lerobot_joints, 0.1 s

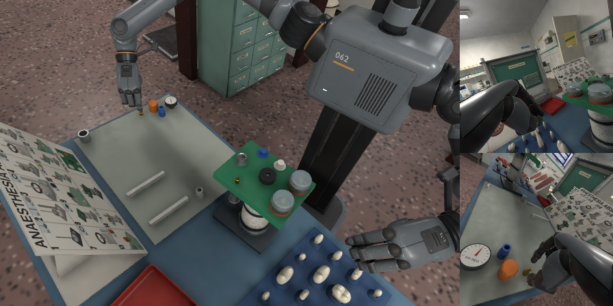R joints 88 110 -116 84 156 -55 -84, 434 -563 50, 2 5 -100, 71 70 5, 10, tips 17 27 123, 25 65 125, 6 44 75, -13 40 67. L joints 11 43 7 135 66 -68 22, 529 177 235, 23 -53 -82, -84 32 -44, 0, tips 15 -38 123, 24 -49 124, 6 -50 124, -13 -51 121. Torso joints 610. Base. Camera 849 101 723, -53 -35 -77, -62 78 7
{"right_j1.pos": 88.4, "right_j2.pos": 109.7, "right_j3.pos": -116.3, "right_j4.pos": 83.9, "right_j5.pos": 155.9, "right_j6.pos": -55.3, "right_j7.pos": -84.0, "right_grip.pos": 11, "right_thumb_x.pos": 17.0, "right_thumb_y.pos": 27.4, "right_thumb_z.pos": 123.2, "right_index_x.pos": 25.1, "right_index_y.pos": 64.9, "right_index_z.pos": 124.7, "right_middle_x.pos": 5.6, "right_middle_y.pos": 43.6, "right_middle_z.pos": 74.8, "right_ring_x.pos": -13.1, "right_ring_y.pos": 40.4, "right_ring_z.pos": 66.9, "left_j1.pos": 11.4, "left_j2.pos": 42.6, "left_j3.pos": 7.4, "left_j4.pos": 135.4, "left_j5.pos": 66.0, "left_j6.pos": -67.8, "left_j7.pos": 22.3, "left_grip.pos": 0, "left_thumb_x.pos": 15.4, "left_thumb_y.pos": -38.3, "left_thumb_z.pos": 122.6, "left_index_x.pos": 23.6, "left_index_y.pos": -48.7, "left_index_z.pos": 124.3, "left_middle_x.pos": 5.6, "left_middle_y.pos": -50.1, "left_middle_z.pos": 124.0, "left_ring_x.pos": -13.0, "left_ring_y.pos": -51.5, "left_ring_z.pos": 121.0, "t1.pos": 610.1, "forward.pos": 0.0, "left.pos": 0.0, "turn_left.pos": 0.0}

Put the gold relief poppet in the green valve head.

{"right_j1.pos": 87.0, "right_j2.pos": 108.4, "right_j3.pos": -117.0, "right_j4.pos": 83.0, "right_j5.pos": 158.0, "right_j6.pos": -54.2, "right_j7.pos": -86.1, "right_grip.pos": 11, "right_thumb_x.pos": 17.1, "right_thumb_y.pos": 27.4, "right_thumb_z.pos": 123.1, "right_index_x.pos": 25.1, "right_index_y.pos": 65.8, "right_index_z.pos": 124.9, "right_middle_x.pos": 5.6, "right_middle_y.pos": 43.6, "right_middle_z.pos": 74.9, "right_ring_x.pos": -13.3, "right_ring_y.pos": 40.5, "right_ring_z.pos": 66.3, "left_j1.pos": 11.3, "left_j2.pos": 42.6, "left_j3.pos": 7.5, "left_j4.pos": 135.5, "left_j5.pos": 66.0, "left_j6.pos": -67.8, "left_j7.pos": 22.3, "left_grip.pos": 0, "left_thumb_x.pos": 15.8, "left_thumb_y.pos": -41.2, "left_thumb_z.pos": 122.4, "left_index_x.pos": 23.6, "left_index_y.pos": -51.7, "left_index_z.pos": 124.3, "left_middle_x.pos": 5.6, "left_middle_y.pos": -49.9, "left_middle_z.pos": 123.3, "left_ring_x.pos": -13.5, "left_ring_y.pos": -52.1, "left_ring_z.pos": 121.1, "t1.pos": 610.2, "forward.pos": 0.0, "left.pos": 0.0, "turn_left.pos": 0.0}
